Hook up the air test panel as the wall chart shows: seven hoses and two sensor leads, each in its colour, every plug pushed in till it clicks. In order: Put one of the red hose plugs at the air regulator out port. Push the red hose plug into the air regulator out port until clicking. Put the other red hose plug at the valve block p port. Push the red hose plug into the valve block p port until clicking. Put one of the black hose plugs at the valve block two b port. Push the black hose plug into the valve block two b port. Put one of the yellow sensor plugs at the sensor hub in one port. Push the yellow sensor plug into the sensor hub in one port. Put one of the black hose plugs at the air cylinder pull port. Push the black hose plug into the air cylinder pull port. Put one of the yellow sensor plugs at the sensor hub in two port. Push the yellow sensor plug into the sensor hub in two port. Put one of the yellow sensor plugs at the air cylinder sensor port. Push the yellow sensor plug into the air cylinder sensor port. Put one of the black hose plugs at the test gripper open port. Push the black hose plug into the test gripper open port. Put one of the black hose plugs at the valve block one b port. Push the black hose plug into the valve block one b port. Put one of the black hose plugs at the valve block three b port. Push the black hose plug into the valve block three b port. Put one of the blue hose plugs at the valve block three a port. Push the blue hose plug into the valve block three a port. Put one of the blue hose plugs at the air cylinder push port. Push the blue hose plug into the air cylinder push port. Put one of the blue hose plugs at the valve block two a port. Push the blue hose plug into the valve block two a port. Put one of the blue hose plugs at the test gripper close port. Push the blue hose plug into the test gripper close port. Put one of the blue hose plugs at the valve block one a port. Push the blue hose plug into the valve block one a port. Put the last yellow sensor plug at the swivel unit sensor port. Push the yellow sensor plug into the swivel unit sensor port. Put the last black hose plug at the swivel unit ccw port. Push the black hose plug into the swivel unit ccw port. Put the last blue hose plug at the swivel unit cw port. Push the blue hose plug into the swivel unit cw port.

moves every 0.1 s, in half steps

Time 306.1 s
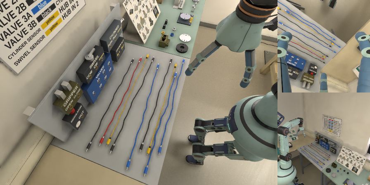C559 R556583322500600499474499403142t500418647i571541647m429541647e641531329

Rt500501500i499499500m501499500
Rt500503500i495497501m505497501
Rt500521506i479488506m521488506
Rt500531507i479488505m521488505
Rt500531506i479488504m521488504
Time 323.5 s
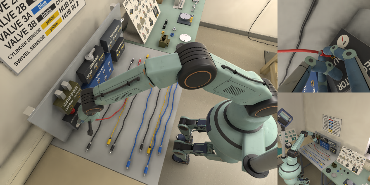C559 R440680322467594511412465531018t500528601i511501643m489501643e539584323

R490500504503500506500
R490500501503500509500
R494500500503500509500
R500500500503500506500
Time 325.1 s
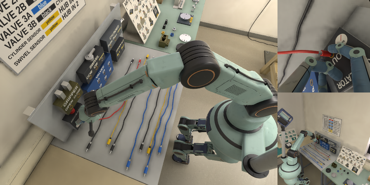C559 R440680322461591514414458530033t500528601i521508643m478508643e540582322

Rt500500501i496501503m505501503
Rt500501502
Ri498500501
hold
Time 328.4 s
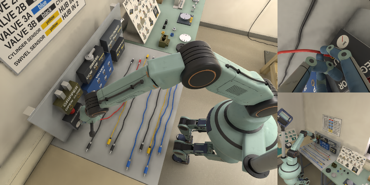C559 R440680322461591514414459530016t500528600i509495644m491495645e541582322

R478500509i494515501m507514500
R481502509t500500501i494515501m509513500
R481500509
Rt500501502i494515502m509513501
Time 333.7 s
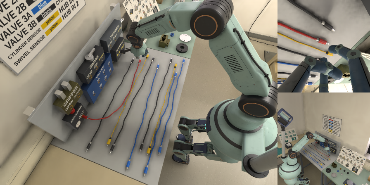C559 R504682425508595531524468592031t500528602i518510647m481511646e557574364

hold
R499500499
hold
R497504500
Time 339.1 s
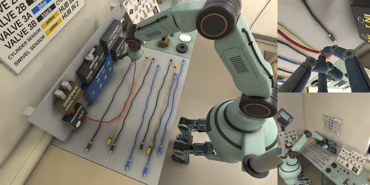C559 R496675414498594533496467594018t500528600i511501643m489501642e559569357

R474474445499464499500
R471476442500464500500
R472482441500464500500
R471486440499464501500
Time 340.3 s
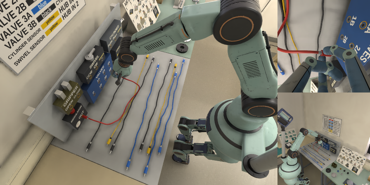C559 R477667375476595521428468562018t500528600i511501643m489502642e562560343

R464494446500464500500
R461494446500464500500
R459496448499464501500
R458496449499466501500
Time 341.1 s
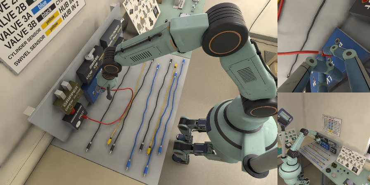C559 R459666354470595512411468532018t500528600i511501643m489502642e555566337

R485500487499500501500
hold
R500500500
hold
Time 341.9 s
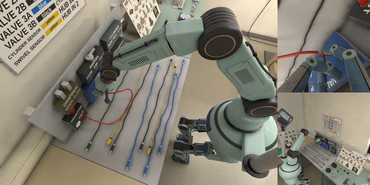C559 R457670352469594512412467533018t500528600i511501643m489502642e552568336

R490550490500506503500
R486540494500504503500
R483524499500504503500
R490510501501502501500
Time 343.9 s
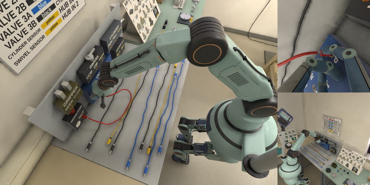C559 R450678353462591516416459535018t500528600i511499642m489501641e547575336

R504500499
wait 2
Rt500500501i492501496m507501496
Ri508505499m492505499
Rt500500502
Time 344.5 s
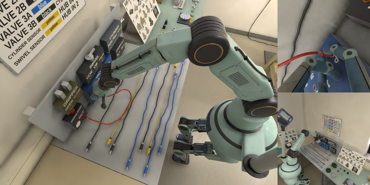C559 R451678353462591516416458535019t500528601i513501641m488503641e547574336

Ri509504498m491504498
Ri507506502m493505502
Ri501505504m499503504
Rt500500498i496503503m505501503
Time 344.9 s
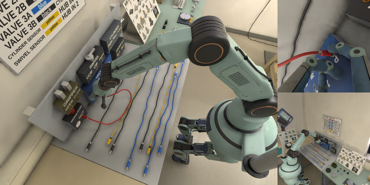C559 R451678353461591516416458534033t500528603i521507642m479509642e548574336

Ri495501503m505500503
Ri497501502m502501503
Ri499501502m500501503
Rt500500501
Ri499500501
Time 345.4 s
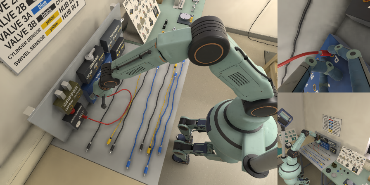C559 R451678353462591516416458534029t500528601i517509646m483510646e548574336

R501500499500498500500t500500501
R512502495500494500500t500500501
R523502492500492500500
R523502492
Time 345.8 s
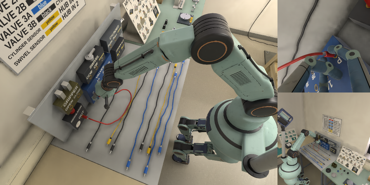C559 R454678352461591515415458531029t500528602i516509647m483510647e549572336

R514500495
hold
hold
hold
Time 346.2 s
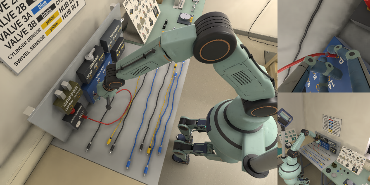C559 R455678351461591515415458531028t500528602i516509647m483510647e550571336

Ri490494499m510495499
hold
Ri491495499m510494499
Ri493497498m507496498
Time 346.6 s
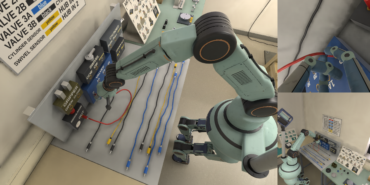C559 R455678351461591515415458531018t500528602i510505647m490505647e550571336

Ri489496496m512494496
Ri485495494m514494495
Rt500500499i483495492m515494494
Rt500500498i480495489m518493490
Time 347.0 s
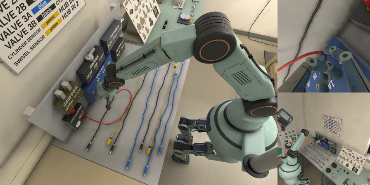C559 R455678351461591515415458531015t500528602i509503648m491503648e550571336

Ri479497488m519494489
Ri479499489m518496490
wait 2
R497502500
R491502503
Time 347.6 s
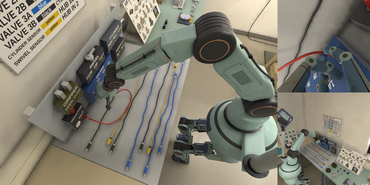C559 R455678351461591515415458531015t500528600i508503648m491504648e550571336

R484500504
R479500506
R476500509i496504498m505503497
R476500509i495510498m508509497
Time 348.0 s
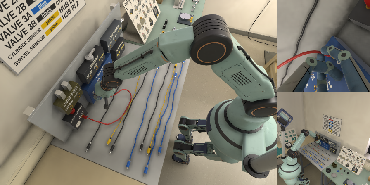C559 R452678352462591514414459531016t500528600i508496645m491496646e548573336

R476500509i494514498m510512496
R476500509i495515500m509512498
R477500508t500500501i495515502m509513500
R481500506i493514503m509513501
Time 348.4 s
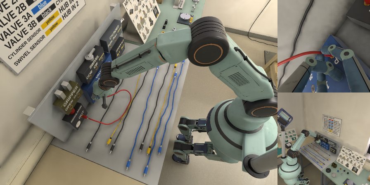C559 R451678352462591514414459531016t500528601i510497643m492496643e547574336

R481500506
hold
R490502504
R499502501
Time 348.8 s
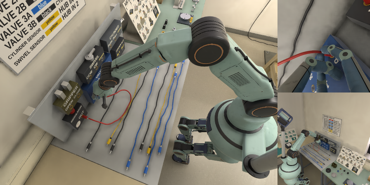C559 R451678352462591514414459531016t500528601i510497645m492497644e547574336

R510502496
R516502493
R510502496t500500499i494501498m504501499
Ri490495495m507496497
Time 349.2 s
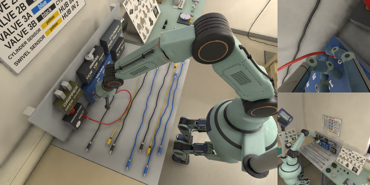C559 R454678351461591515415458531019t500528601i510508648m491508647e549571336

Rt500500501i487491493m510491494
Rm513488491
Ri501502498m500498497
Ri508507500m491505500
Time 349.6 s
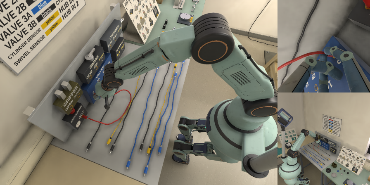C559 R453678351461591515415458531017t500528602i510505647m491504647e549572336

Ri507508499m492506499
Ri508508499m491508500
Rt500500499i505502500m495505501
Rt500500498i502499501m498501501
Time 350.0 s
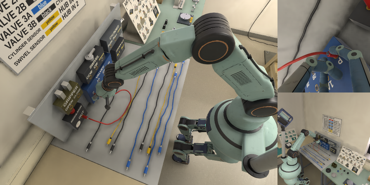C559 R454678351461591515415458531032t500528602i518513646m482511646e549571336

Rt500500499
Ri499498500
Rt500500501
Rt500500501
Rt500500502
Rt500500501
hold
R503496500
R510480496
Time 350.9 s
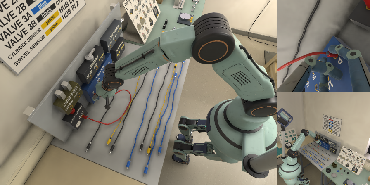C559 R454678351461591515415458531031t500528602i518511647m482511647e550571336

R521462494
R533446494500508500500
R542438502499520499500
R547442519499528499500
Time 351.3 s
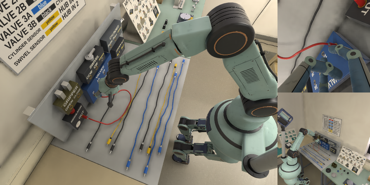C559 R459669350461591516416458535031t500528602i518511647m482511647e557563334

R551452534499532496500
R551468551499536496500
R547482563499536499500
R544494568499536499500
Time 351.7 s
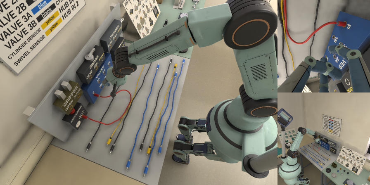C559 R471660361468592525429460557031t500528602i518511647m482511647e565557336

R541502571499536496500
R538508574499536496500
R537510575499536499500
R536512573499536499500
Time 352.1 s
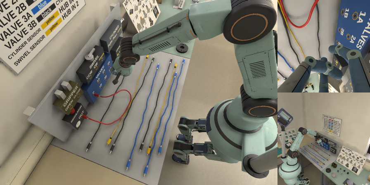C559 R480661377477593530446462575031t500528602i518511647m482511647e566557340

R536514573499536499500
R536514573499536499500
R534514575499536499500
R533516576499536499500
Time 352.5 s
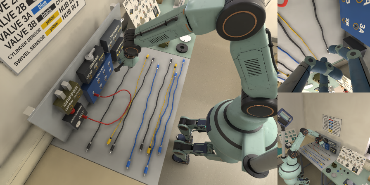C559 R488664394487593534468464588031t500528602i518511647m482511647e565559346

R530520576499536499500
R527524576499536499500
R523528577497536500500
R514536574497536500500
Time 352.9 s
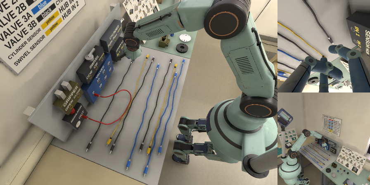C559 R494669410497594533492466594031t500528602i518511647m482511647e561565354

R505544570500534500500
R492548556500530500500
R484546545500526500500
R482540528500516500500
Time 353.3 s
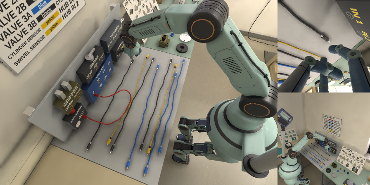C559 R493679423505595532514468594031t500528602i518511647m482511647e554577362

R484532518501508501500
R491516508501502501500
hold
hold
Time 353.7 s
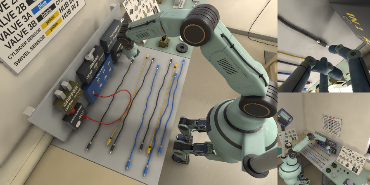C559 R491683425506595532517467593031t500528602i518511647m482511647e551582364

R506516497500486500500
R510534493500476500500
R509540495500482500500
R503538497
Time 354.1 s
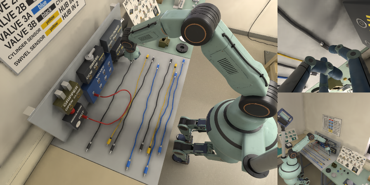C559 R492688424502595533507467594031t500528602i518511647m482511647e552581364

R500530500500498500500
R501520499
R510510499
R517504498
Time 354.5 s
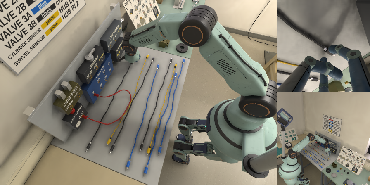C559 R493693424502594533506467594031t500528602i518511647m482511647e551583365

R514502498
R506504500
R500506500
R500506500
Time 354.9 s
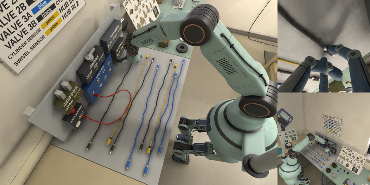C559 R495694424502595533506467594031t500528602i518511647m482511647e551582365

R500504500
hold
hold
hold
Ri492495500m508495500
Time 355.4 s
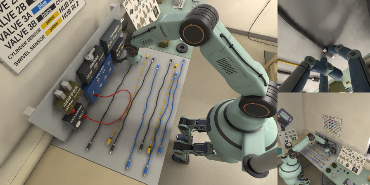C559 R495694424502595533506467594031t500528602i518511647m482511647e551583365

Ri482490490m518490490
Ri482490490m518490490
Ri482490489m518490489
Ri481495488m518493488
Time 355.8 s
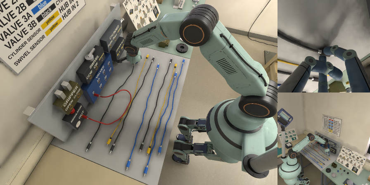C559 R495694424502595533506467594018t500528602i511501643m489503644e551583365

Ri480497488m519495488
Rt500500499i480499488m519497488
hold
hold
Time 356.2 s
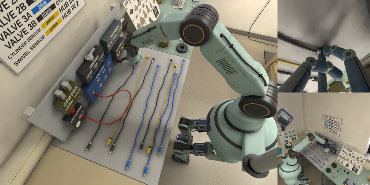C559 R495694424502594533506467594018t500528602i511500643m488502643e551583365

R501482499500498500500
R504464499500494500500
R504452496500484500500
R504452493500472500500
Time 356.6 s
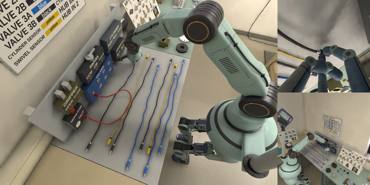C559 R495688423500594533500467594018t500528601i511500643m488502643e554578364

R502452487500466500500
R498454480499466499500
R491458473499464499500
R487464466500464500500
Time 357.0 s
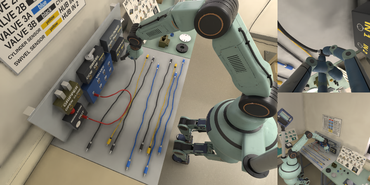C559 R495678419492595532476467591018t500528601i511500643m488502643e559570360

R486472461500464500500
R483480458499466499500
R479486457499466499500
R478492455499464501500
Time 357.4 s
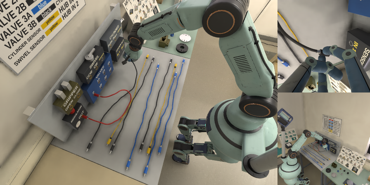C559 R491673410484595528453467582018t500528601i511500643m488502643e562565355

R478496455499464501500
R476496457500464500500
R473496457500464500500
R472496458500466500500
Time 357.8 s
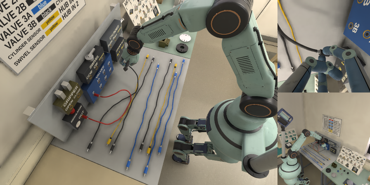C559 R485673400477594523432467566018t500528602i511500643m488502643e563563352

R472498461499466499500
R469500461499464499500
R466500463499464501500
R464500465499466501500
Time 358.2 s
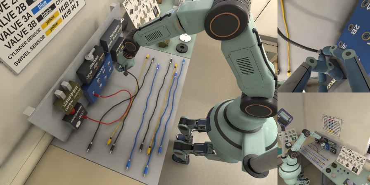C559 R479672392472595516417468546018t500528601i511500643m488502643e561564351

R462500467500472500500
R461500470500480500500
R464502473500488500500
R472502479
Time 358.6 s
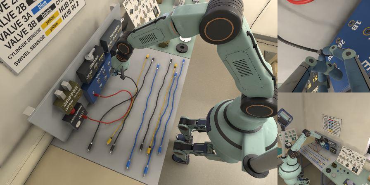C559 R470672385470595511411468532018t500528601i511500643m488502643e558567350

R483500488
R493500496499500501500
hold
R501500501
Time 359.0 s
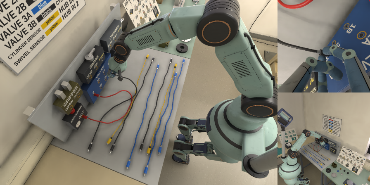C559 R468672383470595511411468532018t500528602i511500643m488502643e556568349

hold
hold
R497516497
R495534491
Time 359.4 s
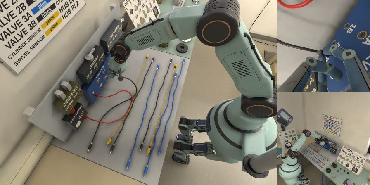C559 R468674383469595511411468532018t500528601i511500643m488502643e556568349

R490546490
R486548491
R483538497501500501500
R483526499
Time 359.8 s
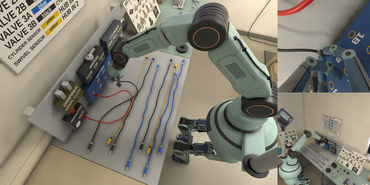C559 R465683381469595511411467532018t500528602i511500643m488502643e551573350

R489512500
hold
hold
hold
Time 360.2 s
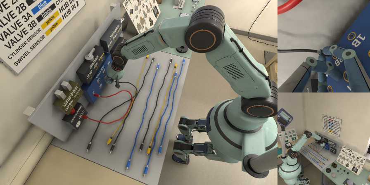C559 R464685381469594511411467532018t500528601i511500643m488502643e550575350

hold
hold
hold
hold
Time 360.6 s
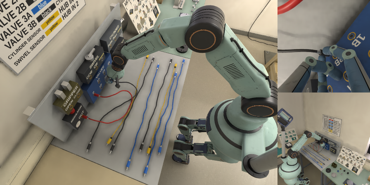C559 R464685381469594511411467532018t500528601i511500643m488502643e550575350

hold
hold
hold
R496498501
R491498503
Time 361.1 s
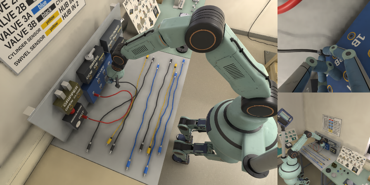C559 R464684381469594511411467532018t500528601i511500643m488502643e550575350

R490500504
R490500504
R490500504
R491500503
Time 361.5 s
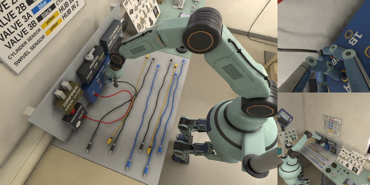C559 R462684382469594511411467532018t500528601i511499642m488502643e549577351

R490500504500500503500
R490500504503500506500
R490500504504500510500
R491500503504500510500
